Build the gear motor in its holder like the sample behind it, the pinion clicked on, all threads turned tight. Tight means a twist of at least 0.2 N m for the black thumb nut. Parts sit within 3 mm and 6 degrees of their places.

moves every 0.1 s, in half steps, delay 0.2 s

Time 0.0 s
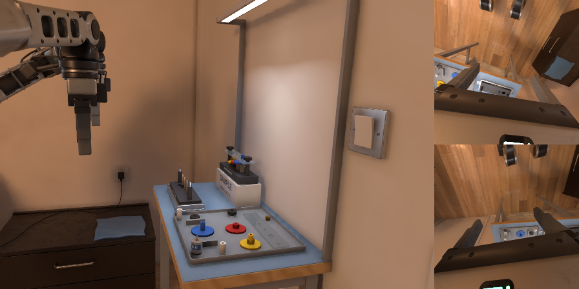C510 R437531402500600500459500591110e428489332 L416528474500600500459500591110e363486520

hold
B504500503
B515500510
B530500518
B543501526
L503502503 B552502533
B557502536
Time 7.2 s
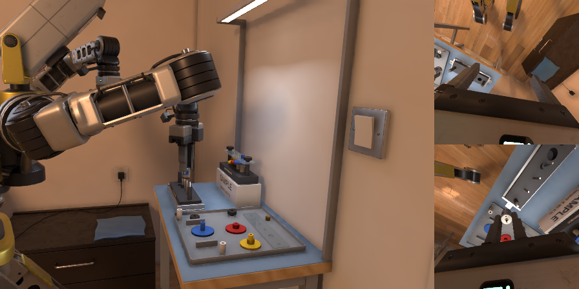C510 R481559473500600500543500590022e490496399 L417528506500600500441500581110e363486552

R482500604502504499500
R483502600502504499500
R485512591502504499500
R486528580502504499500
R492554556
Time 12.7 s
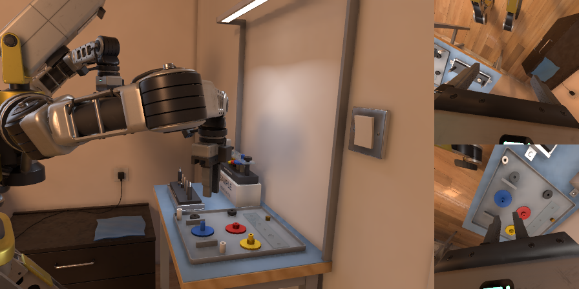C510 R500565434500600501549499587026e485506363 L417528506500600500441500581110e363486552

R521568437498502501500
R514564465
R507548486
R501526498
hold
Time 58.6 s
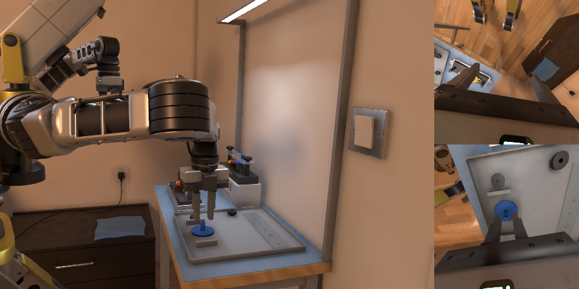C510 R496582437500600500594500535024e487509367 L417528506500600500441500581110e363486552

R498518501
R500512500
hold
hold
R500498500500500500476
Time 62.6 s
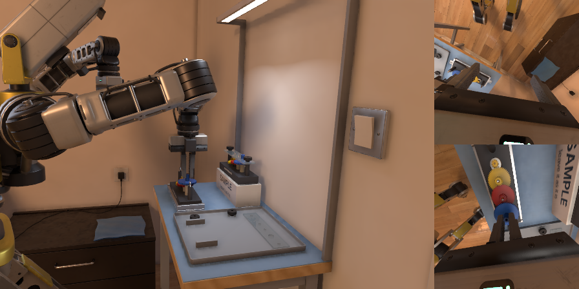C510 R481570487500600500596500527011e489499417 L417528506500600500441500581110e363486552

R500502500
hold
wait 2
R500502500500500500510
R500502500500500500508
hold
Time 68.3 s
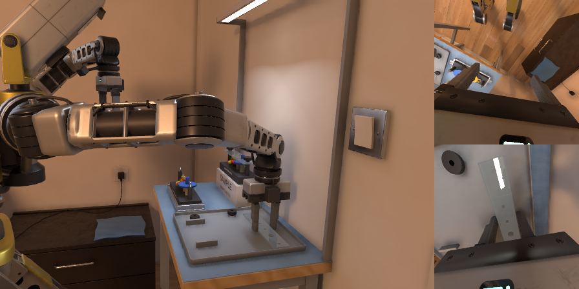C510 R535590442500600500596500527039e494515386 L417528506500600500441500581110e363486552

R490412511e493462496
R474414526
R454428545
R441454559
R431478568
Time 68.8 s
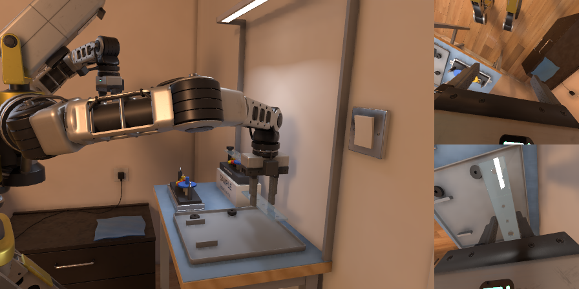C510 R531572445500600500596500527039e492507385 L417528506500600500441500581110e363486552

R426494573
R424498574e499482550
R424500574
R426500573
R426500573
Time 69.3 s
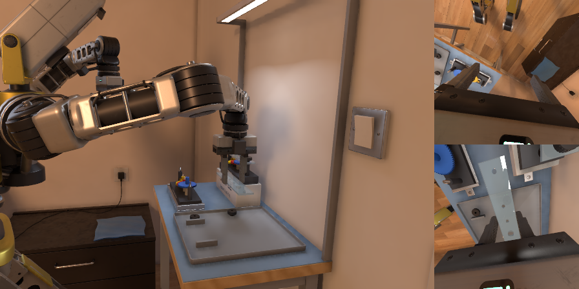C510 R513565464500600500596500527039e492501395 L417528506500600500441500581110e363486552

R426500573
R429500570
R432500565e482490565
R438502562e481494561
R442506556e480498557
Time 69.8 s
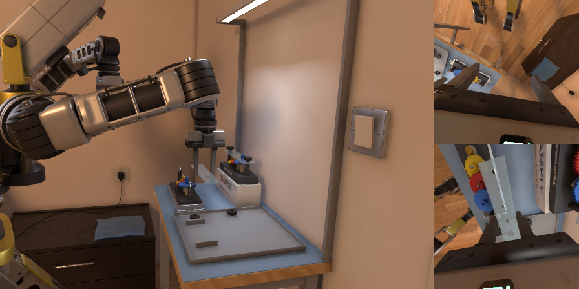C510 R492565484500600500596500527039e490499413 L417528506500600500441500581110e363486552

R455514543
R472516528
R487510514
hold
hold
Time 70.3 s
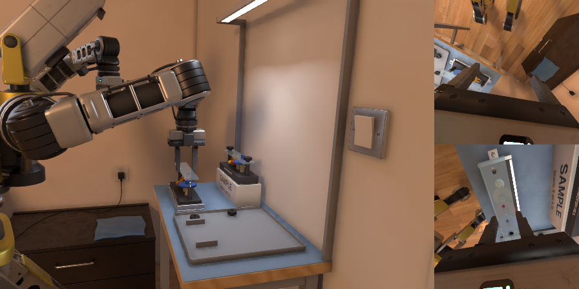C510 R479568497500600500596500527039e485499427 L417528506500600500441500581110e363486552

R500500500500498500500
hold
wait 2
R500506500
R500512500
R500518500
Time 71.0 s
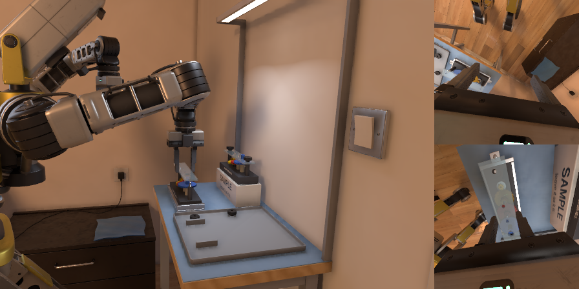C510 R478568498500600500596500528039e485499427 L417528506500600500441500581110e363486552

R500520500
R500518500
R500514500
R500508500
hold
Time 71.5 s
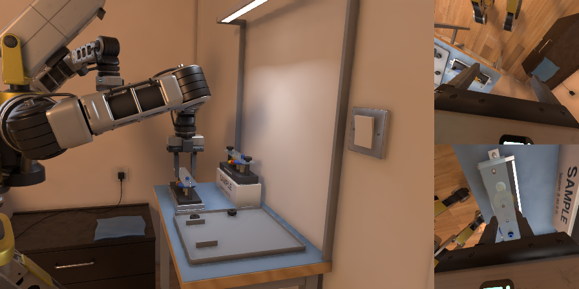C510 R478572498500600500596500528039e485501428 L417528506500600500441500581110e363486552

hold
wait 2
R500502500500500500510
R500502500500500500508
hold
hold
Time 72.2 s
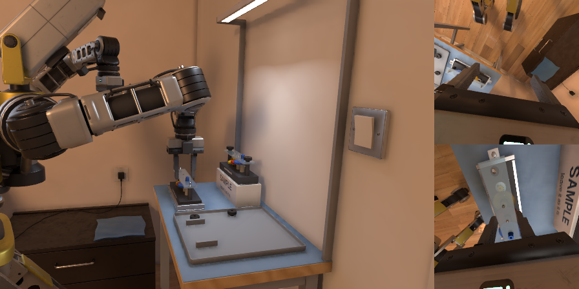C510 R478574498500600500596500528049e485502428 L417528506500600500441500581110e363486552

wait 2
R501484496
R505468486500500500491
R510460460
R517464431
R521476414
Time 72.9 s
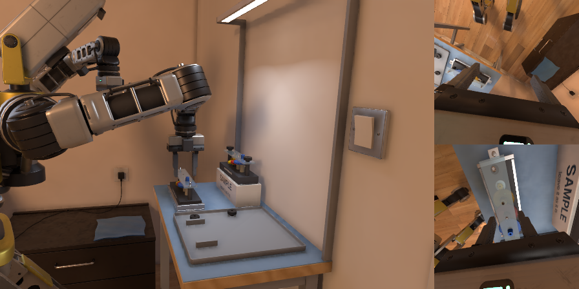C510 R479570496500600500596500528046e486500426 L417528506500600500441500581110e363486552

R524490409
R525498405e512494406
R524506403e506498403
R523522405
R521542414498502501500
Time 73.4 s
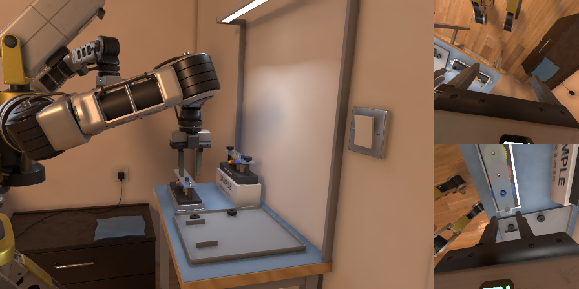C510 R484565473500600500596500528038e490497403 L417528506500600500441500581110e363486552

R517564438
R511580462
R506570482
R501548496
R500522500
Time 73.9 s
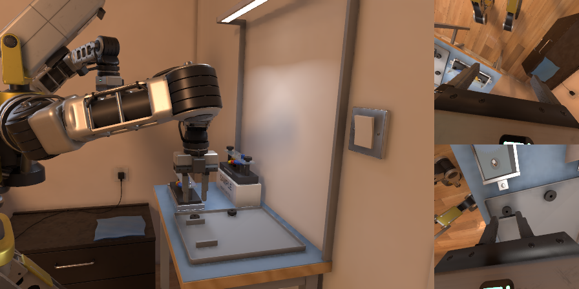C510 R489579454500600500596500527038e492504385 L417528506500600500441500581110e363486552

R500506500
hold
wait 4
R500508500
R500516500
R498520501e502502508
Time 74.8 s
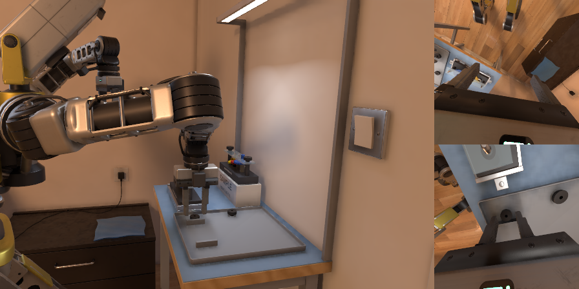C510 R489585453500600500596500527038e492507385 L417528506500600500441500581110e363486552

R498518501e502500506
R500510500
hold
hold
R500500500500500500462
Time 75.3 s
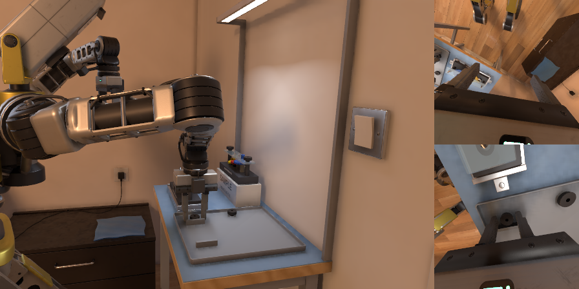C510 R489589453500600500596500527038e493508386 L417528506500600500441500581110e363486552

hold
hold
hold
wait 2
R500482500
R500458500
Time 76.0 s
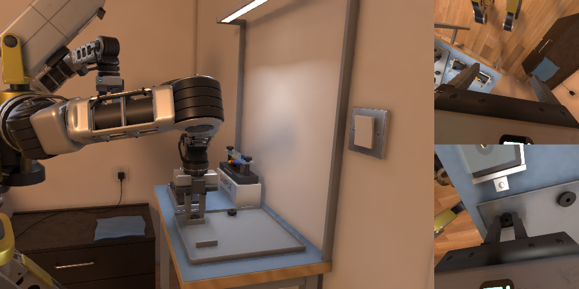C510 R489589453500600500596500527024e493508386 L417528506500600500441500581110e363486552

R499428502500498500500
R498406509500494500500
R493404527500476500500
R487416551498454501500e495460543
R480442575498432501500e497466575
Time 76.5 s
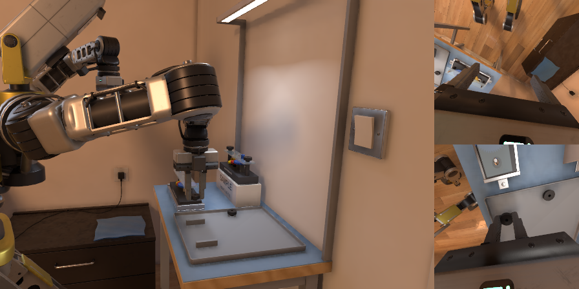C510 R489572455500600501595499531024e491502384 L417528506500600500441500581110e363486552

R475468595500416500500
R473488602500410500500
R474498604500408500500
R474502604502406501500
R474502604502406501500
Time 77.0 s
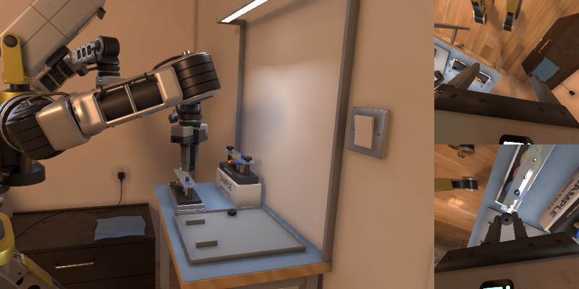C510 R483560478500600499551501586024e490497404 L417528506500600500441500581110e363486552

R474500600502410499500e470514597
R475502595501414498500
R476504591502418499500
R481508584502424499500
R486514564502442499500
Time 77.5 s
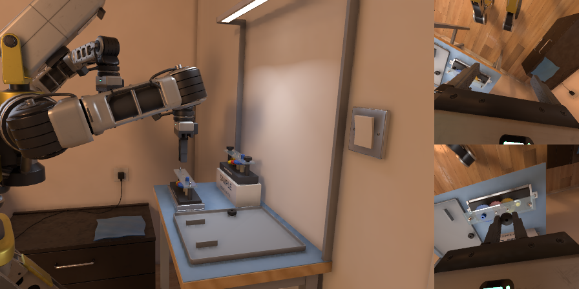C510 R475561506500600499468501595024e483502432 L417528506500600500441500581110e363486552

R490516542502462499500
R497510519501482498500
hold
R502500499500500500500
R502500499
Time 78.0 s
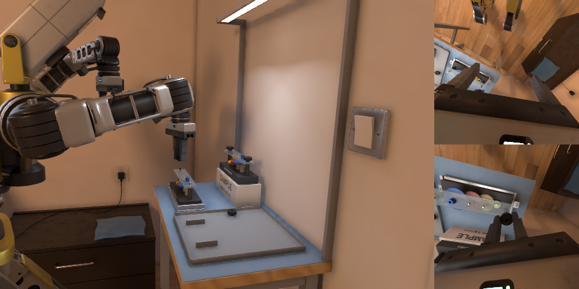C510 R472564518500600500434500575024e475507446 L417528506500600500441500581110e363486552

hold
hold
hold
R500514500
R502526499
R502528499
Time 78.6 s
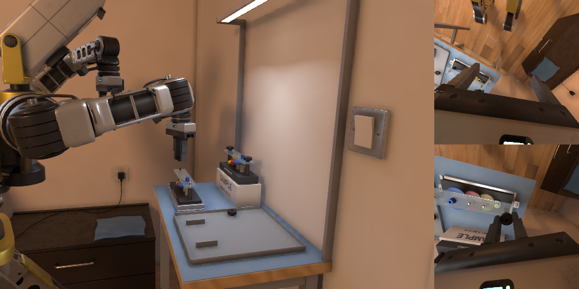C510 R472564518500600500434500575024e475507446 L417528506500600500441500581110e363486552

R502524499
R502520499
R500514500
R500508500
R500502500
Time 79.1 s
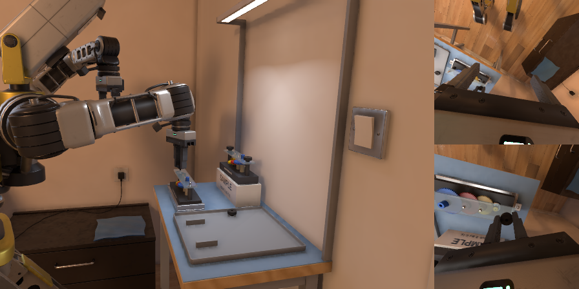C510 R473571518500600500434500575024e476510446 L417528506500600500441500581110e363486552

hold
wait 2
R500502500500544500500
R500502500500588500500
R500502500500604500500
R500502500500606500500e496486501
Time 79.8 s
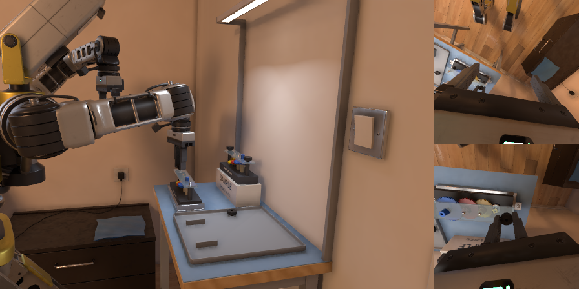C510 R473571518500600500453500588024e476511446 L417528506500600500441500581110e363486552

R500502500500606500500
R500502500500606500500
R500502500500604500500
R500502500500604500500
R500502500500606500500
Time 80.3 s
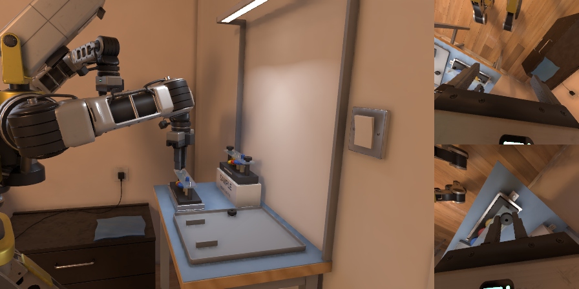C510 R473571518500600500549500587024e475508446 L417528506500600500441500581110e363486552

R500502500500606500500
R500502500500604500500
R500502500500604500500e493486504
R500502500500604500500
R501502502500606500500
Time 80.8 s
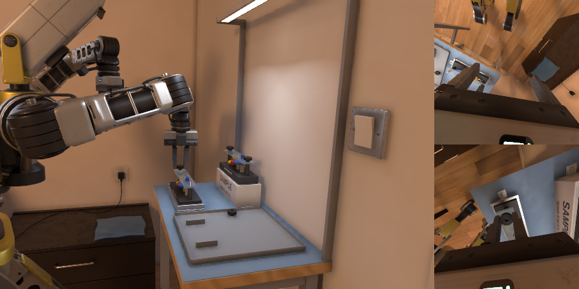C510 R473571518500600500600500507024e474506447 L417528506500600500441500581110e363486552

R500502500500606500500
R500502500500604500500
R502502499500604500500
R502502499500606500500e489484507
R502504499500606500500
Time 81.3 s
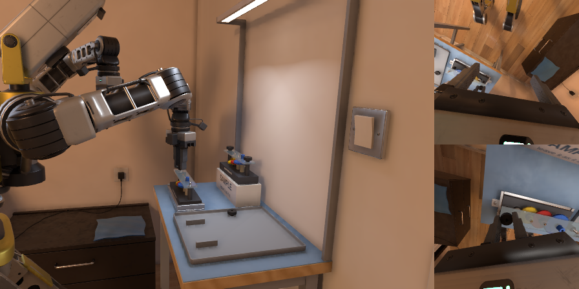C510 R473571518500600500560500420024e472502447 L417528506500600500441500581110e363486552

R502504499500604500500
R502504499500604500500
R502504499500604500500
R502504499500606500500
R502504499500598500510
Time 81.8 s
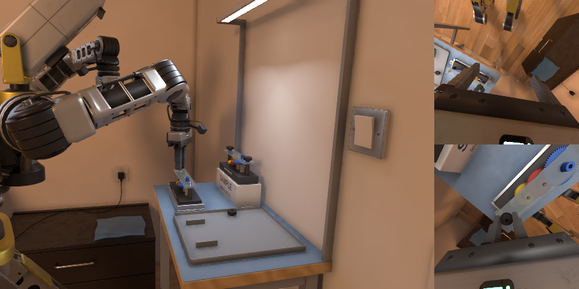C510 R473571518500600500465500406024e470498448 L417528506500600500441500581110e363486552

R502504499500560500509
R501500502500514500500
R498498501500458500500
R498500501500414500500
R500500500500398500500
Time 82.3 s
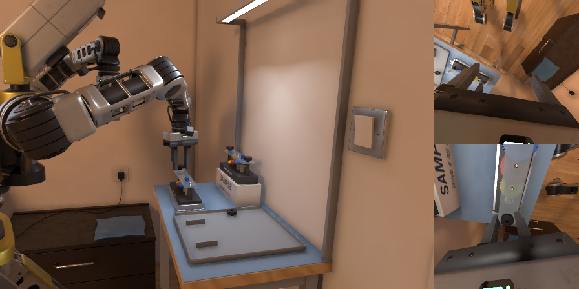C510 R473571518500600500424500435033e468496449 L417528506500600500441500581110e363486552

R500500500500394500500
R502498499500394500500
R502500499500394500500e506508498
R500500500500394500500
R498500501500394500500
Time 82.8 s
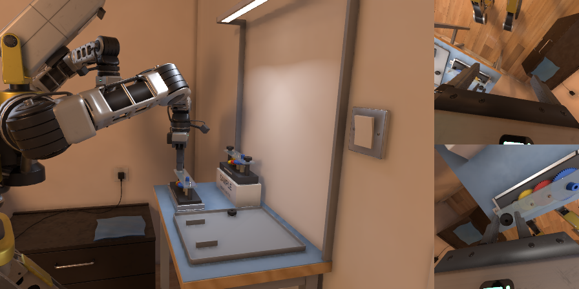C510 R473571518500600500511500401033e471500448 L417528506500600500441500581110e363486552

R500500500500396500500
R502500499500396500500
R500500500500394500500
R498500501500394500500
R500500500500394500500
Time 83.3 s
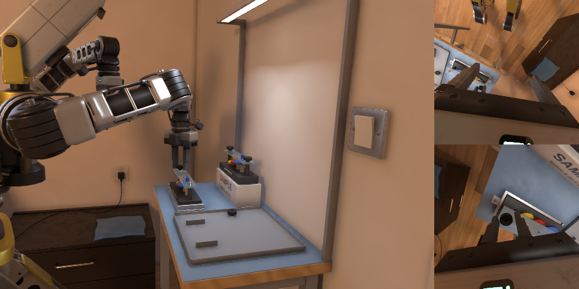C510 R473571518500600500590500456033e473503447 L417528506500600500441500581110e363486552

R500500500500394500500
R500500500500394500500
R500500500500396500500
R500500500500396500500e502504499
R500500500501394502500
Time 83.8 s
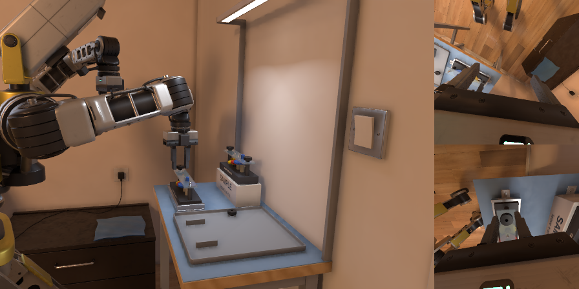C510 R473571518500600500585500552033e474507447 L417528506500600500441500581110e363486552

R500500500500394500500
R500500500500394500500
R500500500500394500500
R500500500500394500500
R500500500500394500500
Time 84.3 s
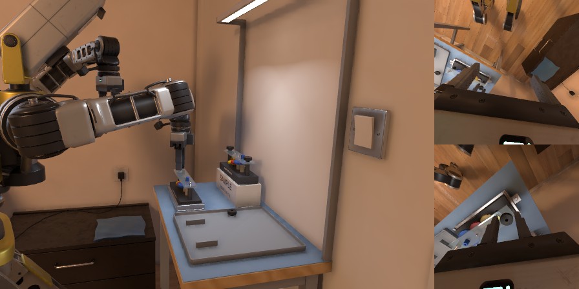C510 R473571518500600500502500600033e475509446 L417528506500600500441500581110e363486552

R500500500500396500500
R500500500500396500500
R500500500500402500500
R500500500500438500500
hold
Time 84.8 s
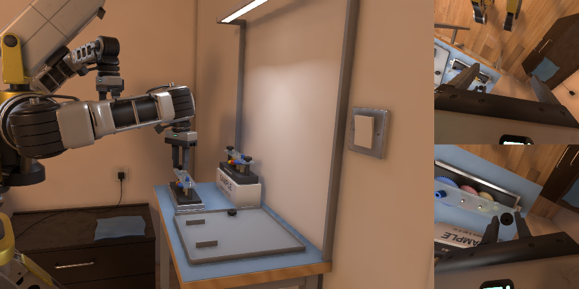C510 R473571518500600500417500556033e476512446 L417528506500600500441500581110e363486552

hold
R500500500500500500467
hold
hold
hold
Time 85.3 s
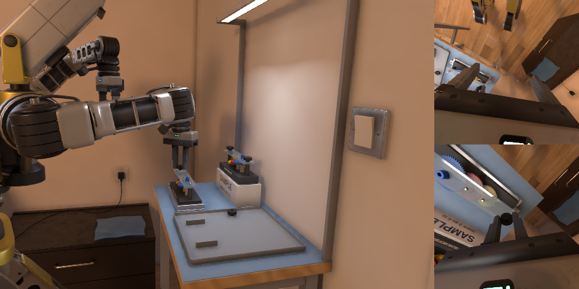C510 R473571518500600500408500540025e476512446 L417528506500600500441500581110e363486552

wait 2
R500500500500544500500e498492501
R500500500500590500500
R500500500500606500500
R500500500500606500500
R500500500500604500500
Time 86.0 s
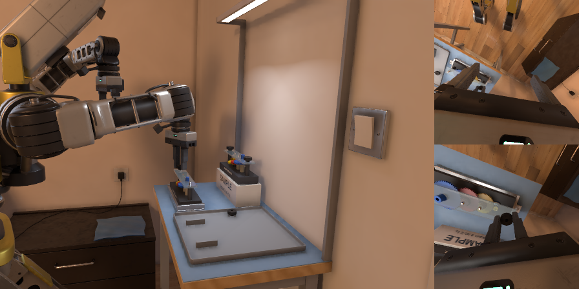C510 R473571518500600500433500575025e476511446 L417528506500600500441500581110e363486552

R500500500500604500500
R500500500500606500500e495486503
R500500500500606500500
R500500500500606500500
R500500500500606500500
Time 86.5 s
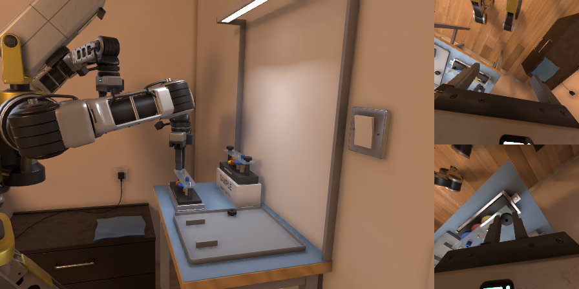C510 R473571518500600500527500596025e475509446 L417528506500600500441500581110e363486552

R500500500500606500500
R500500500500606500500
R500500500500606500500
R500500500500606500500e494486502
R500500500500606500500
